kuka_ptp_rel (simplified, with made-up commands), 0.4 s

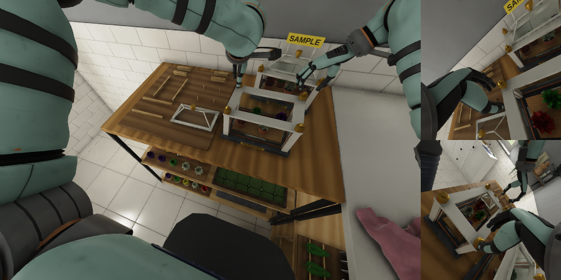R joints 84 31 -26 51 131 -124 -20, 614 -115 194, 0 0 -100, -13 99 0, 36, tips 12 15 105, 18 63 105, 4 64 105. L joints 132 45 -119 96 104 -70 117, 592 106 194, 0 -1 -100, -94 -33 0, 36, tips 13 -15 105, 20 -63 106, 5 -63 105. Torso joints 205. Base. Head 20 47. Camera 157 27 493, 50 23 -83, 34 -94 -6

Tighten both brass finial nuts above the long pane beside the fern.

R: PTP_REL {A1 7.69, A2 -6.05, A3 0.37, A4 -21.41, A5 1.22, A6 -7.56, A7 -15.13}
L: PTP_REL {A1 1.54, A2 -8.16, A3 -4.35, A4 -9.46, A5 11.74, A6 -7.33, A7 10.74}
L: GRIP(36.0)
